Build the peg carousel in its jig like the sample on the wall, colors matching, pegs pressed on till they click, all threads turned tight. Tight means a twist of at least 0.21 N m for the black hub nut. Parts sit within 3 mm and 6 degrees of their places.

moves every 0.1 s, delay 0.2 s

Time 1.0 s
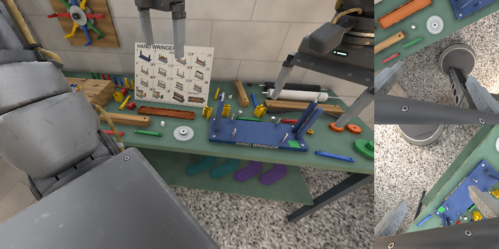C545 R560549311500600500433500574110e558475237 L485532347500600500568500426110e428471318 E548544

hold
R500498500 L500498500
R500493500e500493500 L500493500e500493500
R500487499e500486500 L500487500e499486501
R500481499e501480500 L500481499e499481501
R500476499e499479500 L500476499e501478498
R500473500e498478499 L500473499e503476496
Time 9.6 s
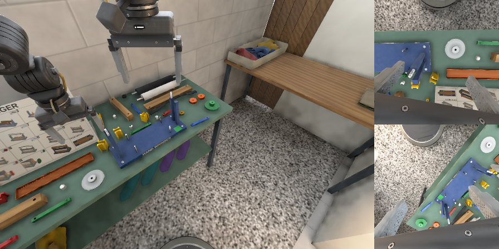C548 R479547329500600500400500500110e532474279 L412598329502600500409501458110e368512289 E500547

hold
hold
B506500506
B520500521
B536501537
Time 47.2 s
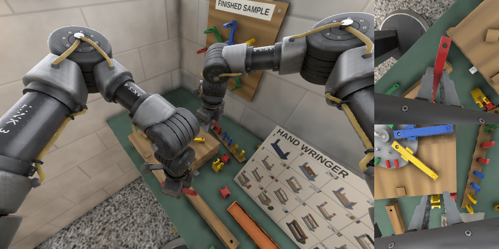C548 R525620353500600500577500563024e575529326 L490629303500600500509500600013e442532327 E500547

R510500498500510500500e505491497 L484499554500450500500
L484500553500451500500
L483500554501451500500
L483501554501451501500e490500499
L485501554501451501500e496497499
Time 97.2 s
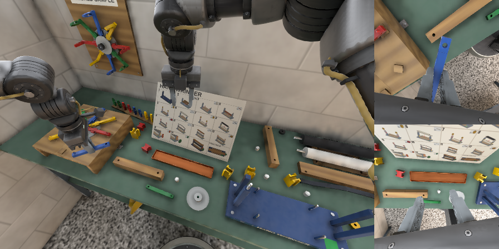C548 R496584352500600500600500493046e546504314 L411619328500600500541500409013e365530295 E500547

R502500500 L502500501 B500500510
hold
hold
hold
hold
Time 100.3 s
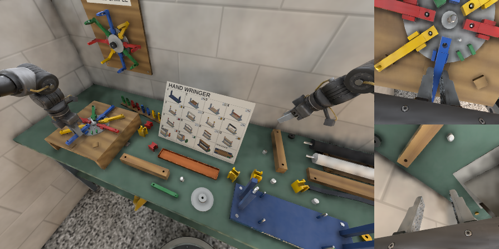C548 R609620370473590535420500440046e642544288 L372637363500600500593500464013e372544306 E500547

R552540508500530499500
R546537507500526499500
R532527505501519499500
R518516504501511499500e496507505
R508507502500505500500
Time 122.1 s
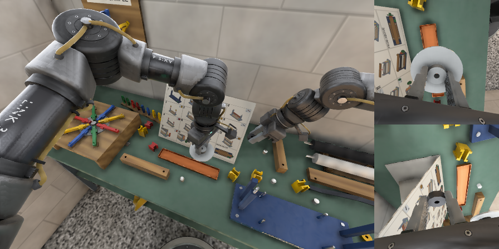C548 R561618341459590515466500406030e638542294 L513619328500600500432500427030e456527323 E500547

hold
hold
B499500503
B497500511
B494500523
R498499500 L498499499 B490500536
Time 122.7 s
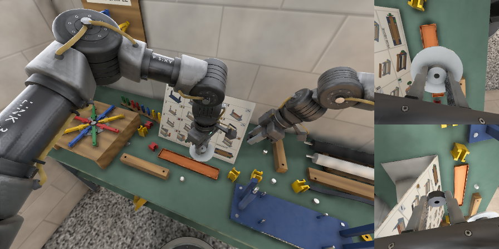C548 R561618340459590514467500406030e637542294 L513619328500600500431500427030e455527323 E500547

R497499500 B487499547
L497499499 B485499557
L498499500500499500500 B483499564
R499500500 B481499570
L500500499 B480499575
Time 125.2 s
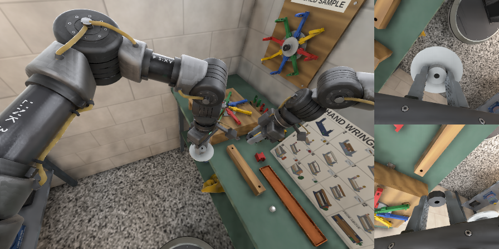C548 R561618341459590514467500406030e637542294 L513619329499600500432499426030e456528323 E500547

B556502538
B549502535
R500498497501500500500 B540501529
B528501518
B515500511
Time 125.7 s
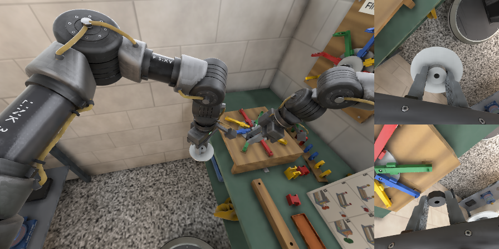C548 R561619340459590514467499406030e637542293 L513619328500600499432499427030e456528322 E500547

R501498495 L501497495501501500500 B506500501
B506500487
B514500472
R502501501 L502501501 B522500458
R503503505 B529499447
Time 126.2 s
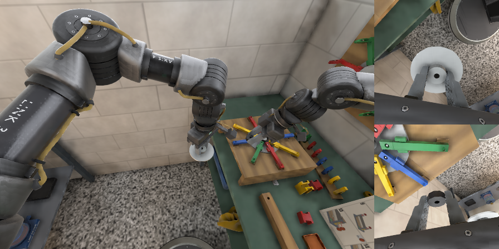C547 R561618341459590515467501406030e639542295 L513618329500600500431500427030e458527326 E500547

L502502504 B534498436
R502500500 B537498431
B538498429
R501498497500501500500 B539498428
R500500500 B537498430
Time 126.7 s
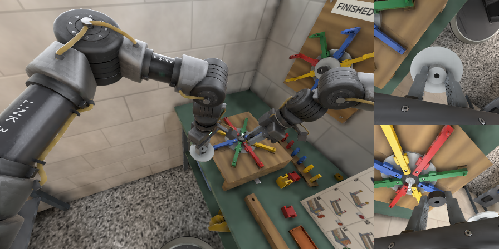C548 R561618340459590514467500406030e640542291 L513619328500600500432500427030e459527326 E500547

R499501501500500500500 B534498436
B529498446
B523499458
R499498498 B515499473
B507500486
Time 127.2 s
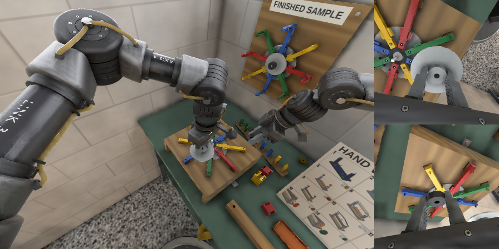C548 R561619340459590514466500406030e638542292 L513619328500600500432499427030e457527324 E500547

R496498499 L496499498
hold
hold
hold
hold
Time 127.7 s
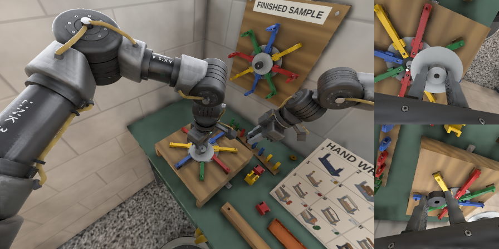C548 R561618341459590515467500406030e638542294 L513619328500600500432500427030e456527324 E500547

L502499508500497500500
L504498516500493500500
L507498529500488500500
L510498538500485500500
L509500535501486500500
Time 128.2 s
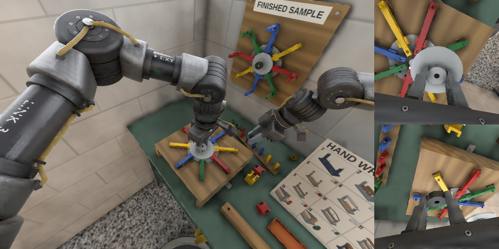C548 R561618341459590515466500406030e637542294 L514619332500600500435500424030e457528323 E500547

L506503524501490500500
L503514512
L500523503
L499524500
L499519500
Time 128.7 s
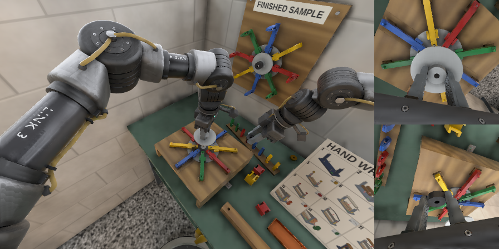C548 R561618341459590515466500406030e637542294 L517622346500600500451499413030e464535322 E500547

L500511500
hold
hold
hold
L500499500500499500500
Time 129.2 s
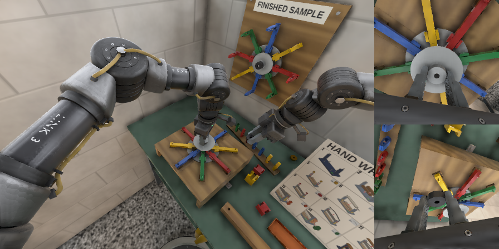C548 R561618341459590515466500406030e637542294 L517629346500600500451500413030e465538323 E500547

hold
L500501500500500500500
L500502499
L499503499
L499504500
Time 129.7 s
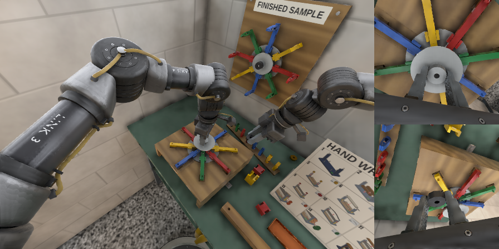C548 R561618341459590515466500406030e637542294 L517629346500600500452500412030e465539323 E500547

L499505500
L500506500
L500506500
L500506500
L500505500
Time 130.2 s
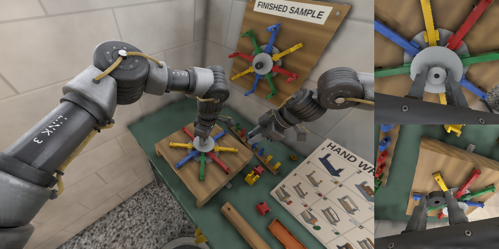C548 R561618341459590515466500406030e637542294 L517632346500600500452500412030e465541323 E500547

L500505500
L500505500
L500506499
L500506499
L500505500
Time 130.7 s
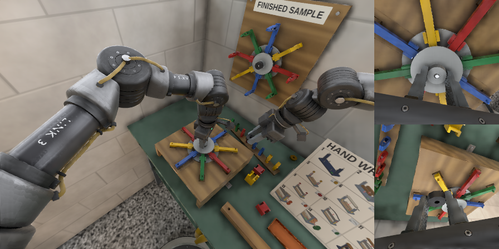C548 R561618341459590515466500406030e637542294 L517635346500600500452500412030e465543323 E500547

L499505500
L499505500
L500504500
L500503500
L500500500
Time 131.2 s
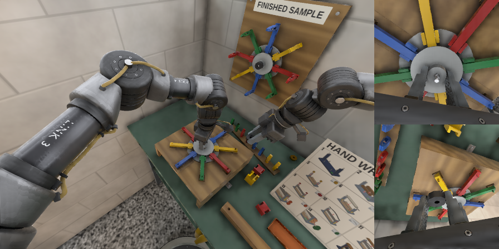C548 R561618341459590515466500406030e637542294 L517638346500600500452500412030e466545323 E500547

hold
hold
hold
hold
hold
L500500500500500500515
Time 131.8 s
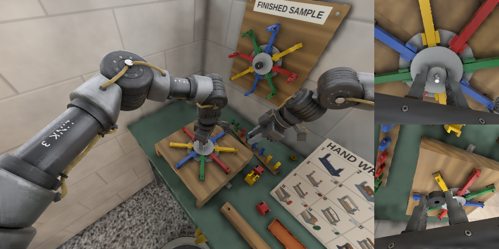C548 R561618341459590515466500406030e637542294 L517638346500600500452500412030e466545323 E500547

hold
hold
hold
R499499500500498500500 L499497500
R497499499500492500500 L499490500
R493498498500484500500 L497479499500499500500
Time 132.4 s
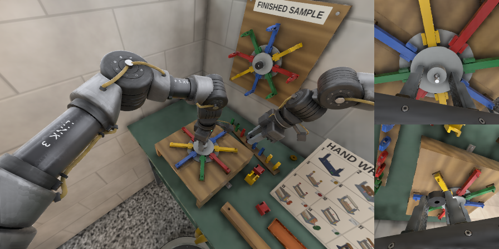C548 R561618341458590514468500405030e637542294 L517637346500600500452500412045e466544323 E500547

R488498497500472500500 L492465497500497500500
R484498497500461500500 L482455496500493500500e477464501
R482499497500454500500 L469451493500487500500e463457501
R482500497500451499500 L458451491500483500478e455454498
R482499497500450499500e448479535 L452453489499480500500e451453494
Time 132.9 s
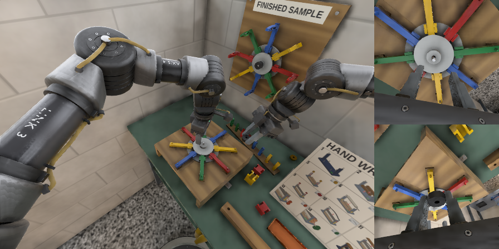C548 R554618339457590489524500403030e627539304 L510618344500600501462501408045e455529324 E500547

R484499496500450500500e441477533 L449454488499479500500e448457490
R486499497501449500500 L449454487499479500500e449458485
R486500498501449500500 L449456487499479500500e449461480
R486500499500449500500 L447459486499477500500e449466477
R487500501500450500500 L444467486499476500500e449471474
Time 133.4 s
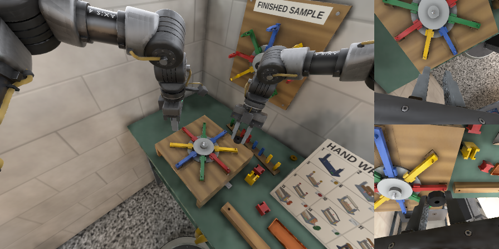C548 R547618338483590460592500462030e595528321 L484594338500600501498501400023e428506317 E500547

R487499502500450500500 L441479486499476500500e448481475
R487499502500450500500 L442490486499476501500e448493478
R487500503501450500500e443491497 L447497487499478501500e452501481
R487500505501450500500e451492494 L457499489499482500500e461503484
R487500506500450500500e458492492 L473500493500487500500
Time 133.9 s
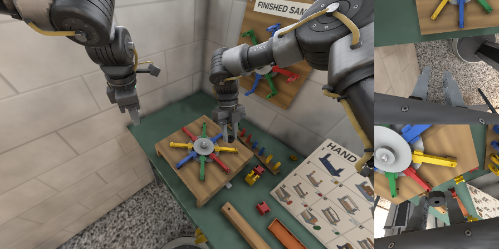C548 R541617339519590460590500543030e565520324 L457584332500600500537500407023e405498307 E500547

R486500506500449500500e465492491 L485500496500493501500
R485501506500450500500e477495493
R484501507500449500500e482493493
R483504507499450500500e489495495 L501500500500500500500
R481506507499450500500e494497497
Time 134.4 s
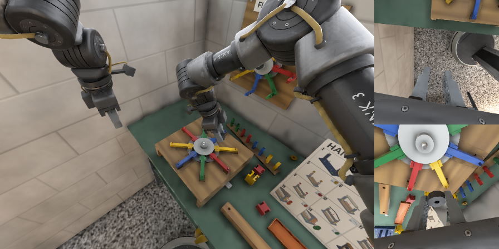C548 R532618343544590496509500600030e542516319 L446584329500600500551500414023e393499302 E500547

R479509507500450500500e502502501
R479510506500452501500e505502502
R481511505500456501500e510508506
R485511504500465500500e512509507
R491511503500478500500 L501500500
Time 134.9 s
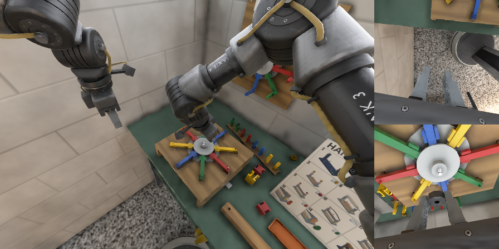C548 R522622346533590529433500574030e541516319 L446584329500600500552500414023e393499301 E500547

R494511501500488500500
R497510500500495500500e504510505
R499509499e506512506
R501506500e505511505
R501503500e504507503
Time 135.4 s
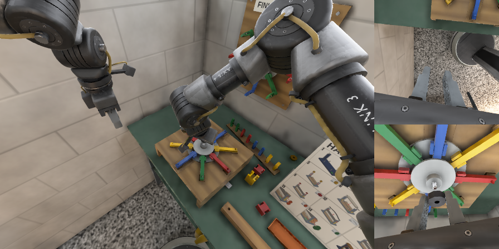C548 R518628347523590538414500551030e545523323 L446584329500600500552500414023e393499302 E500547

R501501500
hold
hold
hold
R500501500
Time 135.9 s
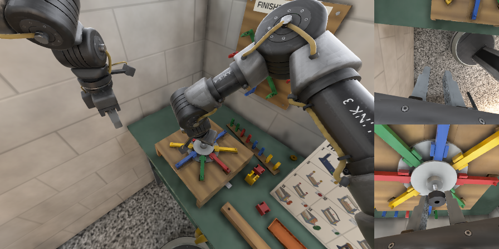C548 R518629347523590538414500551030e546525323 L446584329500600500552500414023e392499301 E500547

R499503499
R499504499
R500505499
R500506500
R500506500
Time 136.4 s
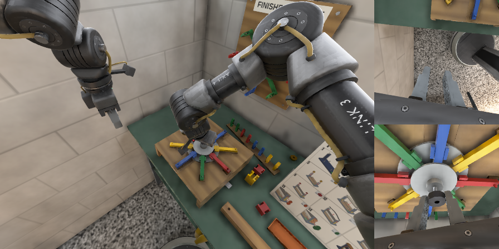C548 R518630346523590538414500551030e545526323 L446584329500600500552500414023e392499301 E500547

R500505500
R500505500
R500504500
R500500500
hold
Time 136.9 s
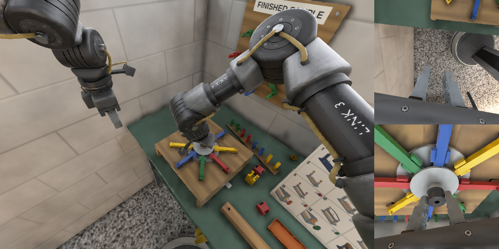C548 R518633347523590538414500551029e544528324 L446584329500600500552500414023e392499302 E500547

hold
hold
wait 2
R501500500500500500515
hold
hold
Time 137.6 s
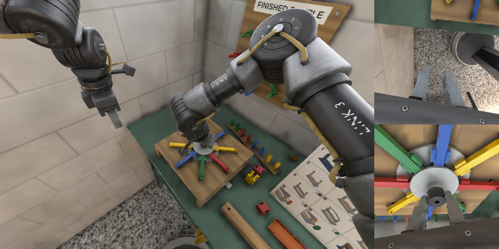C548 R518632346523590538414500551029e545528324 L446584329500600500552500414023e392499301 E500547

hold
R499500499499498501500
R499500500494491504500
R499501500488484506500
R500501501486480506500
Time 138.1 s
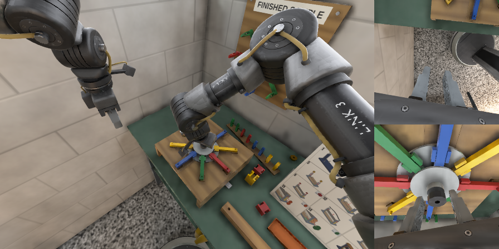C548 R517633346521591537413500549044e548527325 L446584329500600500552500414023e393499301 E500547

R500501500486480505500
R499500500485480504500
R499501499485480503500e516498500
R498501498486482502500e492481494
R499501498488484501500e464462485
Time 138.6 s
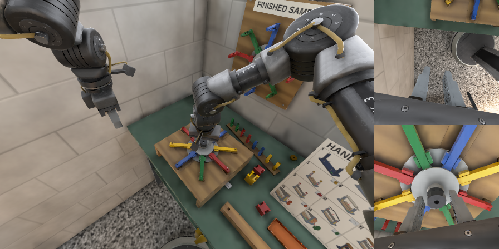C548 R517633346503599516401500515044e563527326 L446584329500600500552500414023e392499301 E500547

R501498499491488500460e458464483
R502497500495494500460
R501499500499498500460
R501500500500500500490
R501500500500500500490
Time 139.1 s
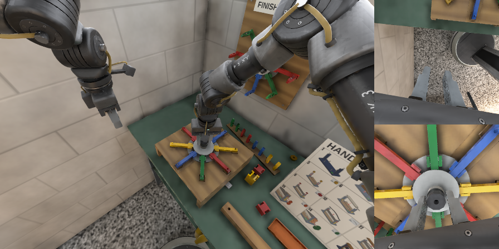C548 R518633346500600500400500494031e552515321 L446584329500600500552500414023e393499302 E500547

R500500500500500500490
hold
hold
hold
hold
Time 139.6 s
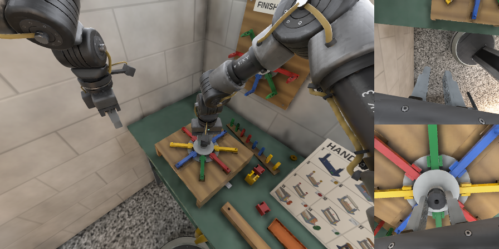C548 R518633346500600500400500494031e551515321 L446584329500600500552500414023e393499301 E500547

hold
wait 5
R500502500
R501503500500504500500
R501504501500523500500e518516509
R501504501500544500500e533529514
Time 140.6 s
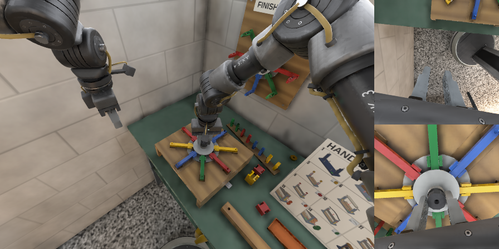C548 R517633346500600500400500495031e551515321 L446584329500600500552500414023e392499302 E500547

R501504501500555501500e531531513
R501503501500557501500e524529510
R501503500500557500500
R501503500500557500500
R501503500500558500500
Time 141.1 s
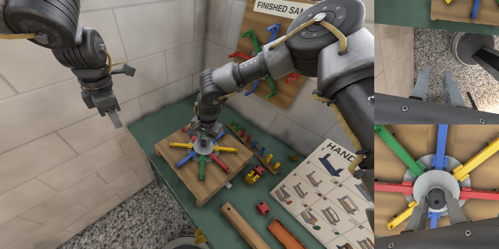C548 R517633346500600500429500571031e564528326 L446584329500600500552500414023e392499302 E500547

R501503500500558500500
R501503500500557500500
R501503500500557500500
R501503500500557500500
R501503499500557500500e504509501
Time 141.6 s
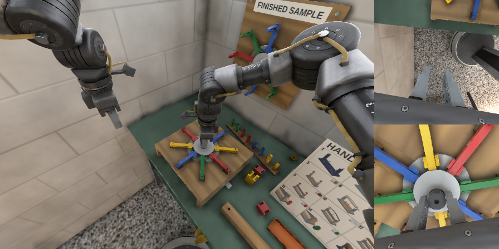C548 R518633346500600500526500597031e568535328 L446584329500600500552500414023e392499302 E500547

R501503499500557500500
R501504499500558500500
R500504499500558500500e504511501
R500504499500558500500e500502500
R500504499500557500500e501505501
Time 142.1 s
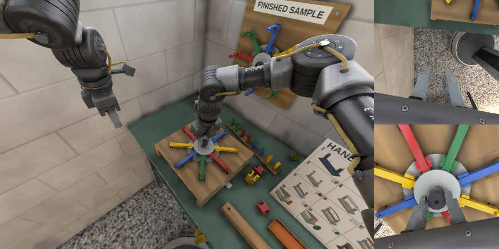C548 R518633346500600500597500526031e571540328 L446584329500600500552500414023e392499301 E500547

R500504499500557500500e501505501
R500504500500558500500e499501500
R500504500500558500500e499502500
R500504500500557500500e500502500
R500504500500557500500e501505501
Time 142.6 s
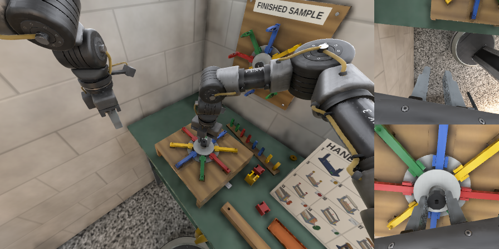C548 R518633347500600500570500429031e570540328 L446584329500600500552500414023e392499302 E500547

R500504500500557500500e502507501
R500504500500557500500e499500500
R500504500500557500500e499502500
R499504500500557500500e499501500
R500504501500558500500e499501500
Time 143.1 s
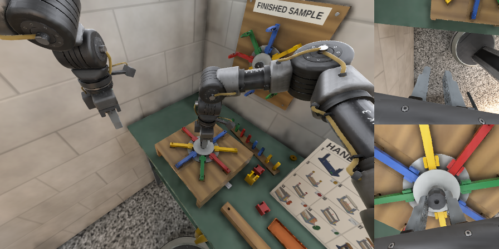C548 R518633346500600500475500403031e571540329 L446584329500600500552500414023e392499302 E500547

R500504501500554500510e502507501
R500504501500534500500e502508501
hold
hold
R500500500500497500500
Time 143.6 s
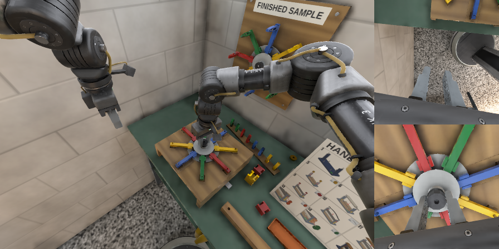C548 R518634346500600500412500453039e571542329 L446584329500600500552500414023e392499302 E500547

R500498499500476500500
R500497499500454500500
R500498500500443500500e496485498
R500499501500442500500
R500499500500442500500
